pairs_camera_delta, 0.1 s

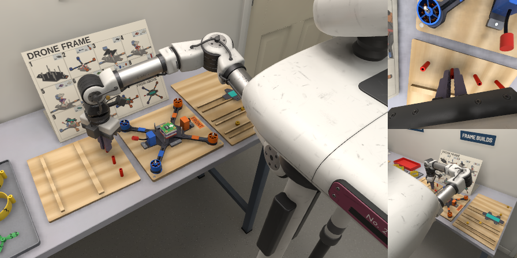R -276 53 1029, -2 71 70, 89 34 -32, 8. Base. Camera 800, 2 -71 -70

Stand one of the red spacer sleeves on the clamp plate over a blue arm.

position x=+0 y=-8 z=-8 grip=-8
